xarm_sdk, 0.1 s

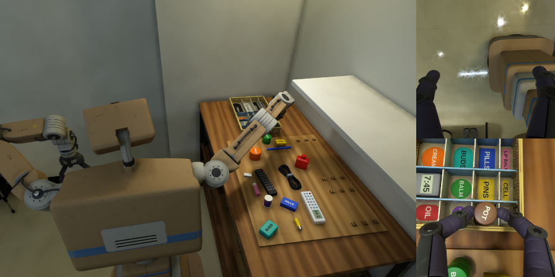R 538 -701 79, 56 -3 -83, -6 -100 0, 28, tips 0 -22 146, 0 22 146. L 306 270 25, 0 0 -100, 0 -100 0, 126, tips 0 75 146, 0 -74 147. Base. Camera -613 -130 882, 78 -15 -60, -18 -98 1
right.set_servo_cartesian([538.1, -701.3, 79.4, -179.7, -34.1, -3.8])
right.set_gripper_position(186)
right.move_thumb(0.0, -22.4, 146.1)
right.move_index(0.0, 21.8, 146.4)
left.set_servo_cartesian([306.4, 270.3, 24.9, 180.0, 0.2, 0.2])
left.set_gripper_position(850)
left.move_thumb(0.0, 74.6, 146.0)
left.move_index(0.0, -74.0, 146.6)
base.move(0.0, 0.0, 0.0)

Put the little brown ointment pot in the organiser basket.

right.set_servo_cartesian([538.2, -700.9, 77.6, -179.7, -34.2, -3.8])
right.set_gripper_position(86)
right.move_thumb(0.0, -13.5, 143.1)
right.move_index(0.0, 9.5, 142.6)
left.set_servo_cartesian([306.4, 270.4, 24.9, 179.9, 0.2, 0.2])
